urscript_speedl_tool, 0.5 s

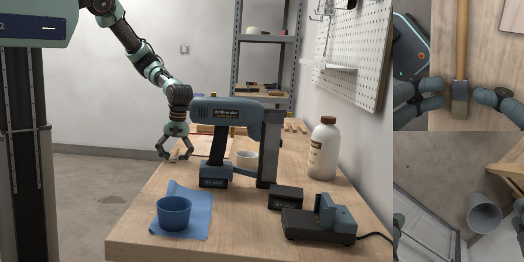R -371 143 481, 0 100 0, 80 0 60, 126, tips 0 -75 146, 12 74 147, -12 74 147. L -66 392 1163, -7 100 5, 99 7 -9, 30, tips 0 24 130, 12 -23 130, -12 -23 131. Camera 397, 1 24 97, 100 -4 0

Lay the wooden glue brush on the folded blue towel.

speedl(in_tool([0.000, 0.000, 0.000, 0.00, 0.00, 0.00]), a=5) # right
rq_move(0) # right
set_thumb([0.000, 0.000, 0.000]) # right
set_index([0.000, 0.000, 0.000]) # right
set_middle([0.000, 0.000, 0.000]) # right
speedl(in_tool([0.000, 0.000, 0.009, 0.00, 0.00, 0.00]), a=5) # left
rq_move(214) # left
set_thumb([0.000, -0.009, 0.000]) # left
set_index([0.000, 0.010, 0.000]) # left
set_middle([0.000, 0.011, -0.002]) # left
